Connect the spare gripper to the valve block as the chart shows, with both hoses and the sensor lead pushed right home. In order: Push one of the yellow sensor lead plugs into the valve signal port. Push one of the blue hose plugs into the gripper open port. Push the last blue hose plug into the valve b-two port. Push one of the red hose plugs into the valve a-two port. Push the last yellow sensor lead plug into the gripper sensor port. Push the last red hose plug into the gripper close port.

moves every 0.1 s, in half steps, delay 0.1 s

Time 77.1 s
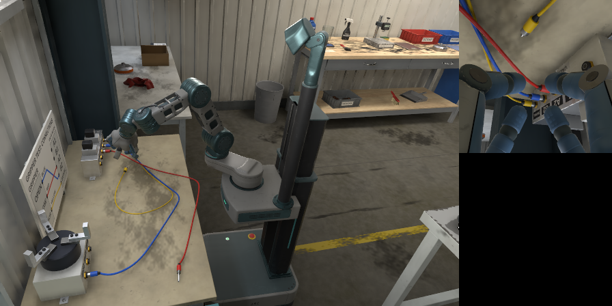C534 R393699541465581546409459504036t500472658i527500658m500528658r473500658e474624534

R515516445498556499500
R518516442497550497500
R515514452498538499500
R508508475
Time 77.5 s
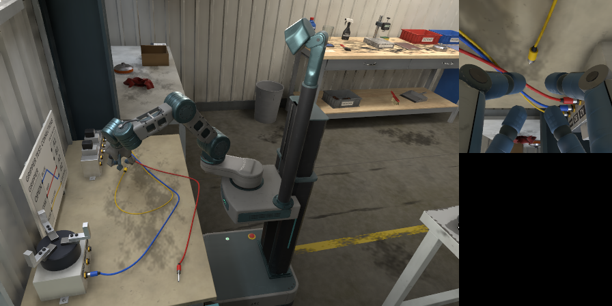C534 R397702530487583554418460541036t500472658i527500658m500528658r473500658e462631515

hold
hold
hold
R496516517504502501500e497496500
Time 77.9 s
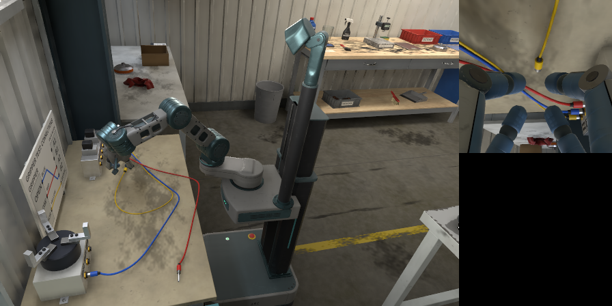C534 R399703527491583555421460547036t500472658i527500658m500528658r473500658e459633511

R492530538510504501500e493498502
R489542551514506502500
R487546555517506501500
R487550555517506501500
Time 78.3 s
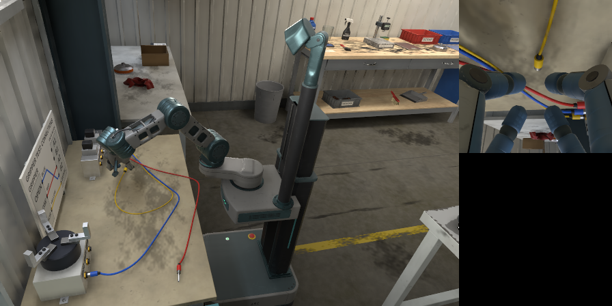C534 R397708534492579561423457547036t500472658i527500658m500528658r473500658e457634511

R488552548514504502500
R493552533510502501500
R497548516504500501500
R500538503
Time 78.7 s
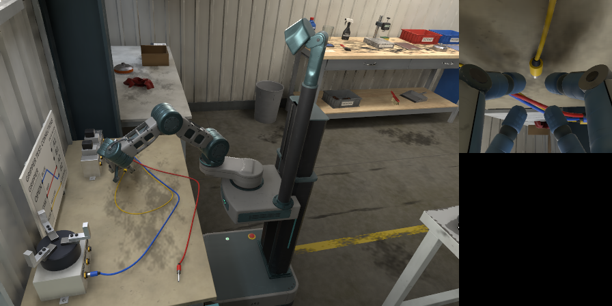C534 R395719544494572569425452545036t500472658i527500658m500528658r473500658e451640511

R500526500
R500518500
Rt500496502i504500502
Rt500494503i507500503
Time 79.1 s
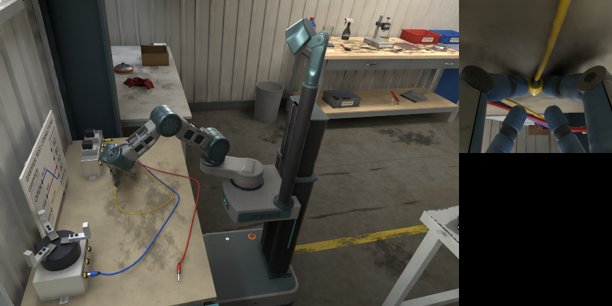C534 R395724544494572569425451544031t500478655i522500656m500528658r473500658e450642511

Rt500492504i508500503
Rt500491504i509500503
Rt500494503i505500503m500487500r512500500
Rt500495502i505500502
Rm500487500r513500500
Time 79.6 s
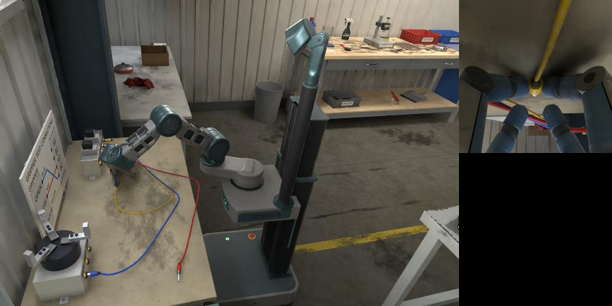C534 R395724544494572569425451544025t500478655i522500656m500522658r478500658e450642511

Rt500500501i498500500m500496497r503500497
Rt500507497i487500494m500489491r511500491
Rt500513493i477500488m500480484r519500485
R497496503t500513493i477500487m500481486r519500486
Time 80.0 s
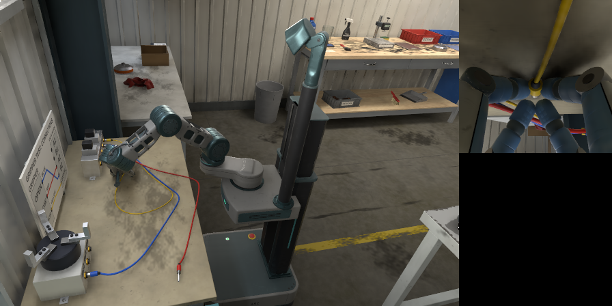C534 R395724544494572569425451544011t500481654i519500655m500511653r489500653e450642511

R499474502r515500490
R501442498500496500500t500510495i481500490m500489493r512500493
R503414490500488500500t500504498i490500495m500497498r503500498
R510406469500478500500t500502500i494500497m500501500r500500501
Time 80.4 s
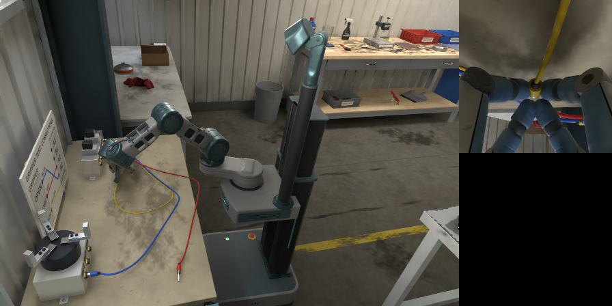C534 R395716544492572569424451543009t500481654i519500654m500509652r490500652e452640512

R520412436502470501500t500504498i490500495m500497498r503500498
R528434411503464500500t500508497i488500494m500493496r507500496
R531466398501462498500t500510495i485500493m500490494r510500494
R531490398501462498500t500512495i482500491m500488493r512500493
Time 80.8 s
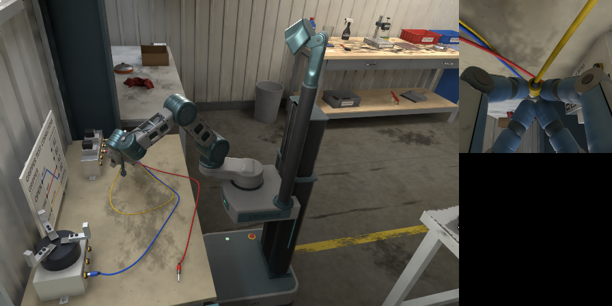C534 R399700529476572565416451524011t500480655i518500654m500510652r489500652e464629510

R532500401500462500500t500510495i484500492m500490494r510500494
R529504404500462500500t500511494i483500490m500489493r511500493
R527506410500460500500t500506497i491500495m500496498r504500498
R527506413500460500500t500504499i494500497m500499500r501500500
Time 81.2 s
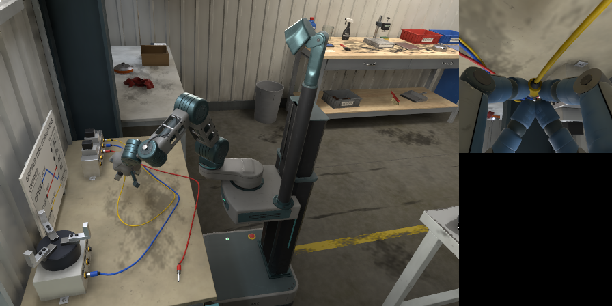C534 R405700508459572556413451499011t500480655i517500654m500509652r490500652e475625506

R527504413498460499500t500504499i495500498
R526504414498462499500m500499499r501500499
R526504417498462499500t500506498i493500497m500497499r503500499
R526504417500460500500
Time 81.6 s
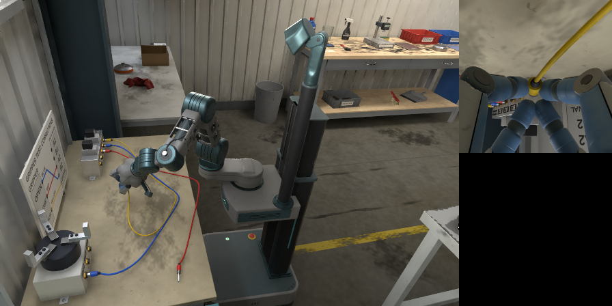C534 R410701490444572542417451474013t500478656i518500655m500511653r488500653e482623504

R526502417500460500500
R526504414500460500500
R524504413498460499500
R525504411498460499500
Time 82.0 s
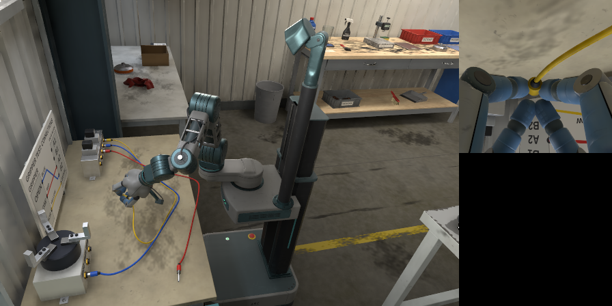C534 R416702472435572525428451451013t500479656i518500655m500511653r489500653e487622503

R527504410500460500500t500507497i491500496m500495497r505500497
R526504404500460500500
R527504397498460499500i493500497m500497498r504500498
R518510392498460499500i491500496m500496498r505500498
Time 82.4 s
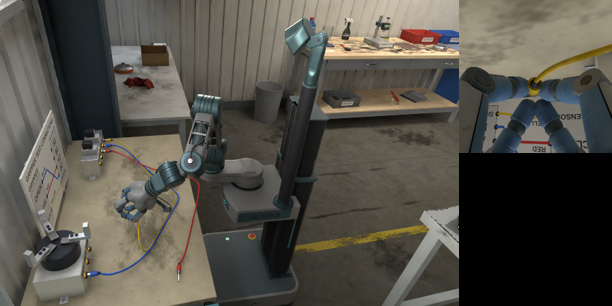C534 R421703451431572505445451432013t500479656i517500655m500510653r489500653e490622500

R501520388500462500500t500509496i488500494m500493496r507500496
R475532400500466500500t500511495i485500492m500490494r510500494
R449540428499472502500t500513493i483500490m500487492r513500492
R437538457497480500500t500515493i481500489m500485491r515500491
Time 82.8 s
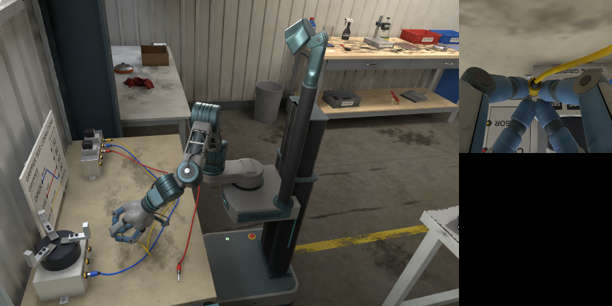C534 R420708429432572488463452420011t500479656i517500654m500509652r490500653e489625491

R442530479t500516492i479500487m500483489r517500489
R460518492
hold
Rt500513494i482500490m500487492r513500492
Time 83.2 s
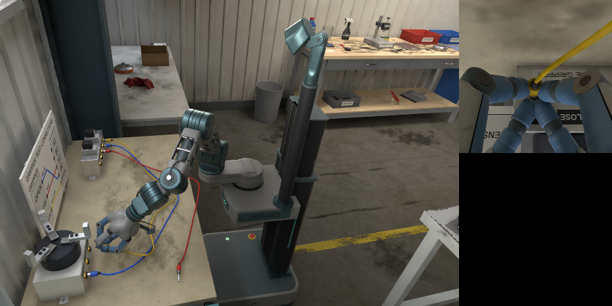C534 R410714424433572483468451419010t500480656i516500654m500509652r490500652e483630486

R499500502t500508497i490500495m500495497r505500497
Rt500505498i494500497m500499499r502500499
R497500500500498500500t500507497i491500496m500496498r504500498
R496498499501490496500t500511495i487500493m500491495r509500495
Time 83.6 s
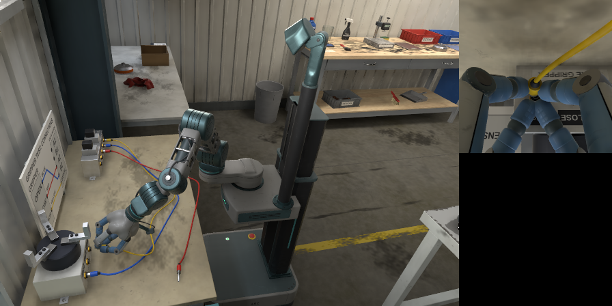C534 R410714424433572482469451419012t500479656i517500655m500510653r489500653e482630486

R490498497502486488500i486500492m500490494r510500494
R487500497502490491500t500514493i483500490m500487492r513500492
R488500498t500512494i485500492m500489494r511500494
Rm500490494
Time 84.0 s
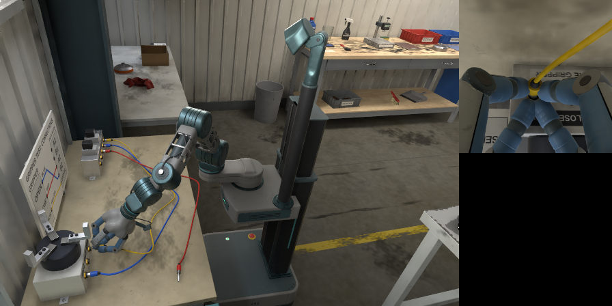C534 R408714423438575479472454416011t500479656i516500654m500509652r490500652e480629489

R497500500
hold
hold
hold
R498500499
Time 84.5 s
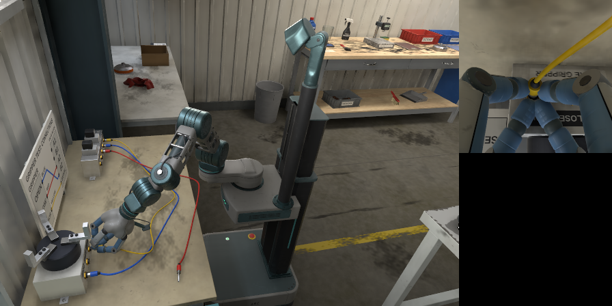C534 R407714423438575479472453416011t500479656i516500654m500509652r490500653e480630489

R494500498
R491500498
R487500497t500513494i483500491m500488493r513500492
R485500496498500506500t500516492i479500488m500484489r517500489
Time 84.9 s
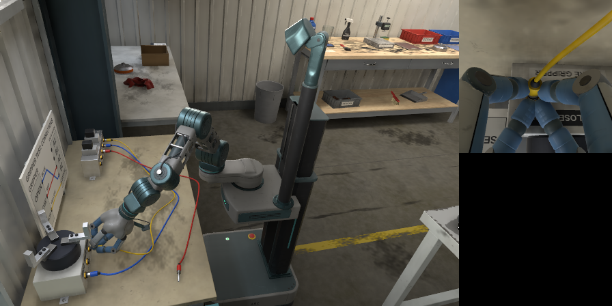C534 R407714423438575479472454416011t500479656i516500654m500509652r490500653e479630488

R484500497497500510500t500519490i475500484m500480486r521500486
Rt500522488i472500481m500476483r524500483
R487500500498500506500t500524485i469500477m500473479r527500479
Rt500527483i466500474m500470475r530500475
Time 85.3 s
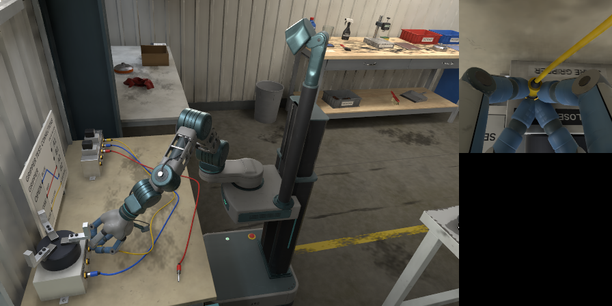C534 R406714422435573478474452416010t500480656i515500654m500508652r491500652e480630488

hold
Rt500526484m500471476
R490500499t500524486i470500478m500474479r526500479
R494500500t500513494i484500491m500489493r512500492
R497500500t500500501i503500501m500509503r492500502
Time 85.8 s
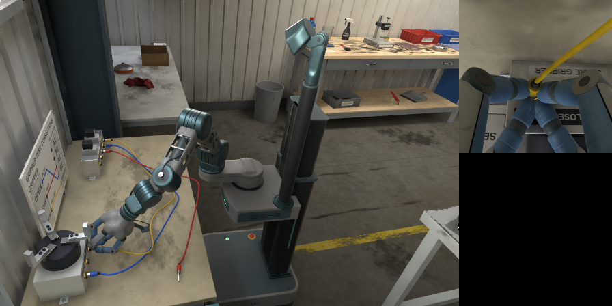C534 R406714422435573478475452416009t500480655i515500653m500508652r491500652e480630488

Rt500495502i510500504m500516505r485500505
R496500502i510500504m500515505
Rt500497501i509500504
Ri507500503r495500502
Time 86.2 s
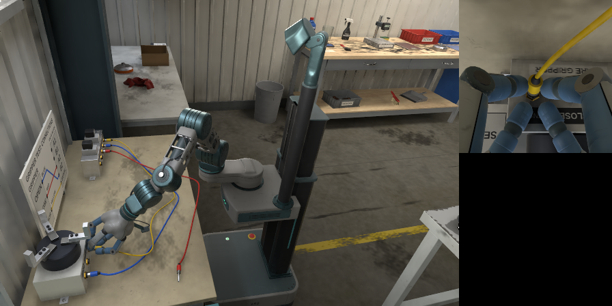C534 R406714422434572478475451416025t500476657i522500656m500520656r480500656e480630488

Ri501500500m500503501r494500502
R500500500t500501500i498500499m500503501r494500502
R504498501m500503501r493500502
R506500502500504500500m500503501r493500502
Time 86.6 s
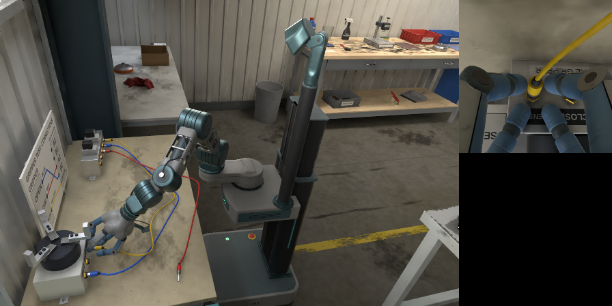C534 R406714422434572478475451416030t500475658i526500658m500524657r478500656e480630488

R505504504500512500500m500501500r494500502
R500506503500514500500
Rm500499500
R499500502r499500501
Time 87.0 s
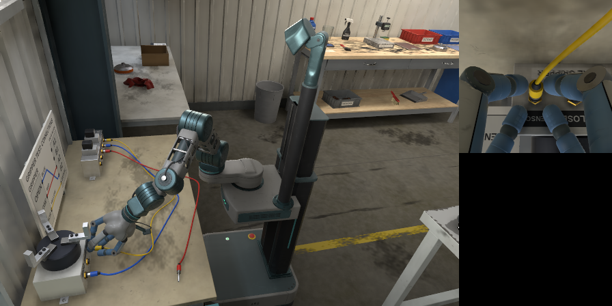C534 R407714423433572482469451418031t500476658i525500658m500525657r473500658e481631486

Rr500500501
R500500500
Rt500506500i494500500m500494500r506500500
Rt500512500i488500500m500488500r514500499
Rt500505499i496500498m500495498r507500497
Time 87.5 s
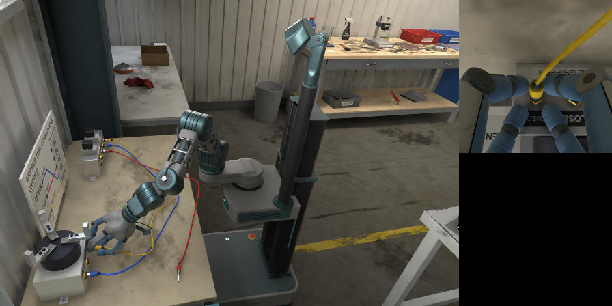C534 R407714423433572482469451419025t500479658i523500658m500522658r476500659e481631486

Rt500509493i484500490m500486491r516500490
Rt500517487i471500480m500477483r524500482
Rt500522485i465500475m500472479r528500479
Rt500520488i467500478m500478484r522500484
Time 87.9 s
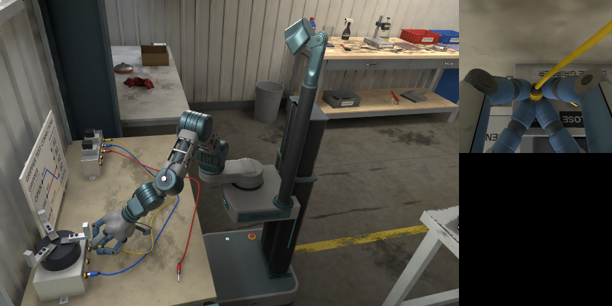C534 R407714423433572482469451418008t500482655i520500656m500509651r491500651e481631486

R496498499
R491498498t500519489m500480485
R487498497t500520488i466500476m500478483r522500484
R484498497t500523486i462500472m500474480r525500480
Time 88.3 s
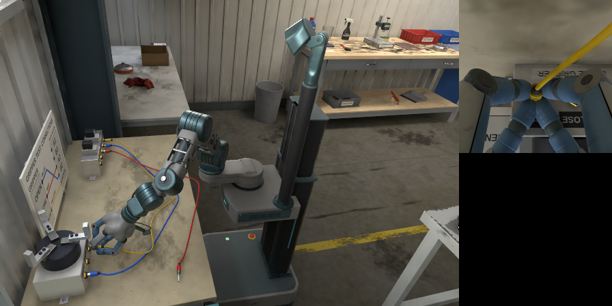C534 R407714423433572482469451418008t500482655i520500656m500509651r491500651e481631485

R480498496t500524485i461500471m500474479r526500479
R477498496
R475498495t500524484
R480496496
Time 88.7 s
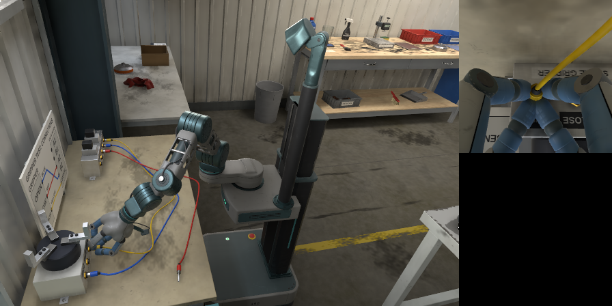C534 R405715423434573483469452418007t500482655i519500656m500509651r492500650e480632485

hold
R484496497
R488496498
R493496499
hold
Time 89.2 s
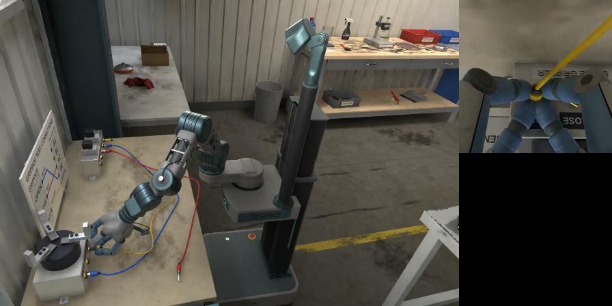C534 R405715423434573483469452418007t500482654i519500656m500509651r492500650e480632485

hold
R494496500
R499496502
R500496503
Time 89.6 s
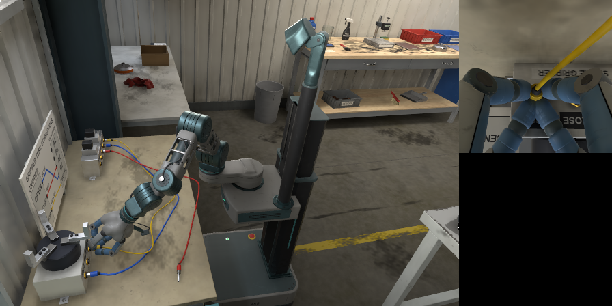C534 R406715423433572482469451418007t500482654i519500656m500509651r492500650e480631485

R502496501
R502496501
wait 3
R502496501
R503494503
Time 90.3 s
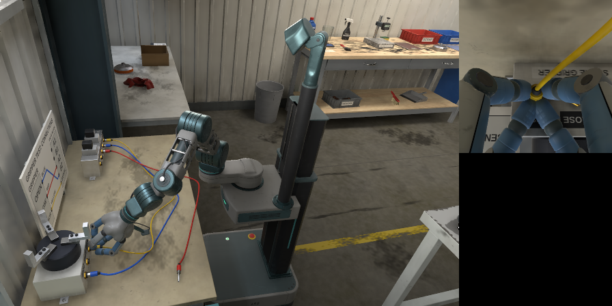C534 R406715423433572482469451418007t500483654i519500656m500509651r492500650e480631485

hold
hold
Rt500518490i469500480m500480485r520500485
R504494501t500506497i489500495m500493496r507500496
Rt500499500i501500500m500501500r499500500
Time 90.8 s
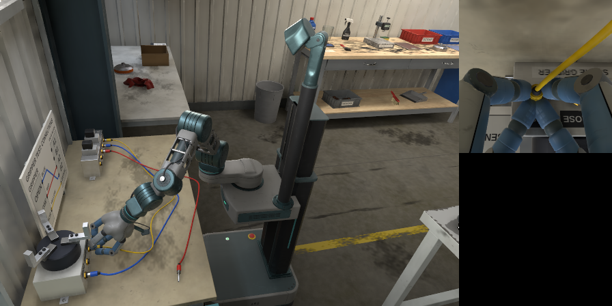C534 R406714423433572482469451418007t500483654i520500656m500509651r492500651e480631485

Rt500497500i503500500m500503500r497500500
Ri502500499
Rm500501499r499500499
hold
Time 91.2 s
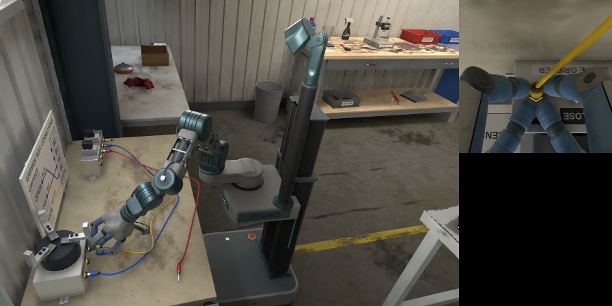C534 R406714423433572482469451419015t500479655i524500657m500512652r488500651e481631485

hold
Rt500500499
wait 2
Ri499500499
R502498501
R503494503
R506488502i499500500
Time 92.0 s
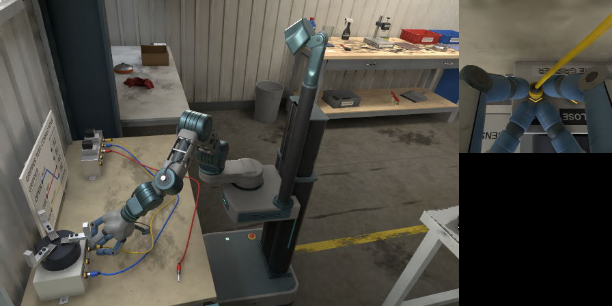C534 R406714423433572482469451418016t500478654i524500656m500513651r488500651e481631486

R513478503
R522466505t500501500
R538452511500498500500t500499502i501500501m500506503r494500503
R552440516501492498500t500497502i503500501m500510504r490500504
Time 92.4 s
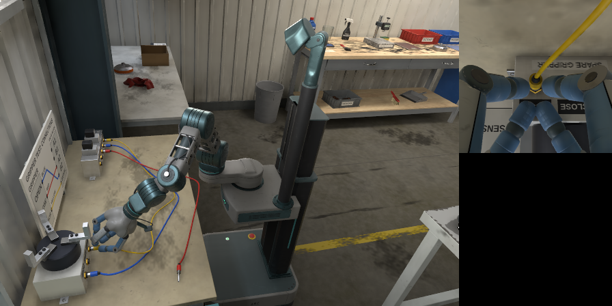C534 R409709424433572482469451419015t500479654i523500656m500513651r488500651e483628488

R567438517501476496500t500496502i503500501m500511505r489500505
R577446521502460494500t500496502i503500501m500509504r491500504
R577460524502450494500r494500503
R574476521504446495500t500498501
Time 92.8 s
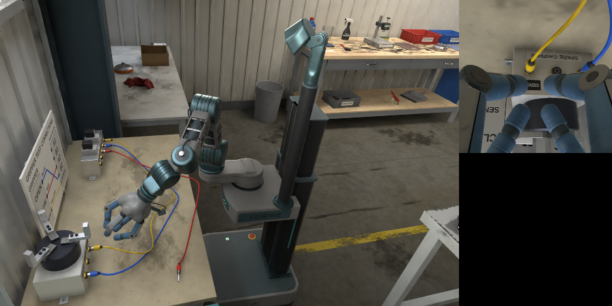C534 R423697427438573472482452414030t500475657i526500657m500523656r477500656e489621503

R569488517505446494500m500502501r498500501
R568496516505446494500
R565500516505446494500r499500500
R562504516505446494500
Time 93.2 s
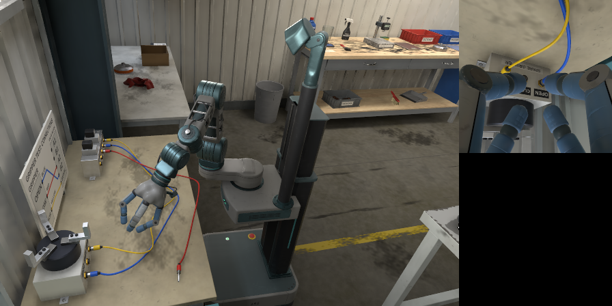C534 R438694431454576453514455412034t500473658i527500657m500526657r474500657e491617522

R564504515505446494500
R564506515507446495500
R566504514507444495500
R569508514507444495500
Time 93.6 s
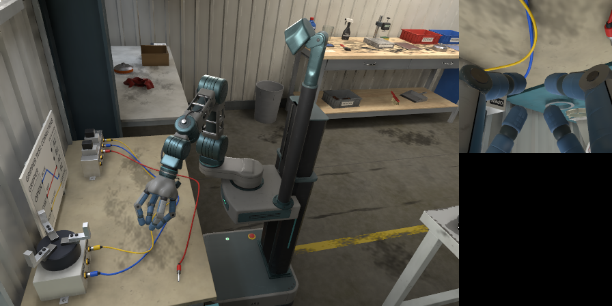C534 R452695434476579443545457422035t500473658i527500657m500527658r473500657e492616532

R573512512505446497500
R576520509507448498500
R561532499504458498500
R539538491504470498500
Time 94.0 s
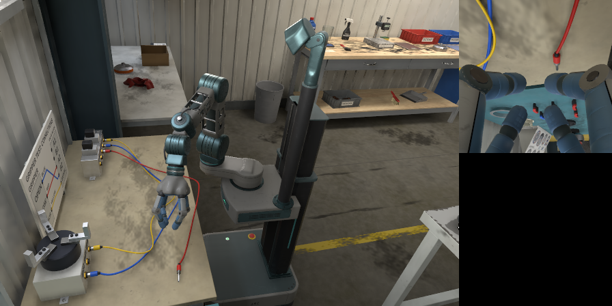C534 R468697436500582443571460442035t500473658i527500657m500527658r473500657e492616535

R518526491501484498500
R507510495
R502500501500498500500
hold
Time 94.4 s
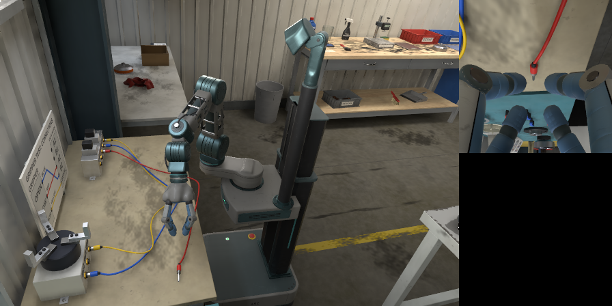C534 R473703435508583444579460452035t500473658i527500657m500527658r473500657e490617531

hold
R503514479496502499500
R503530456491502498500
R505544441487502497500
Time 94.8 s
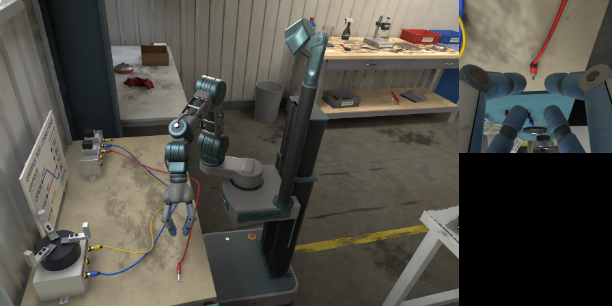C534 R473704434508582444579460453035t500473658i527500657m500527658r473500657e490617530

R505546436483504499500
R505548436480504499500e477524441
R505550439483504499500
R502552460488504498500
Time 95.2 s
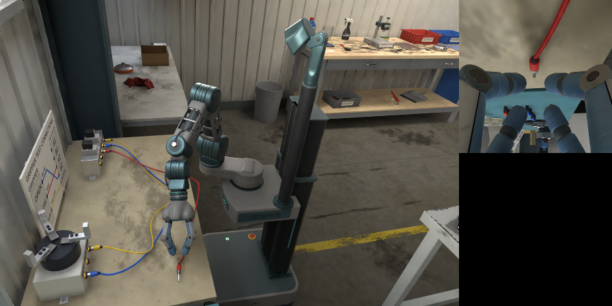C534 R475713420509576435577454456035t500473658i527500657m500527658r473500657e485620517

R503550479
R501542493
R498530499
R499518502
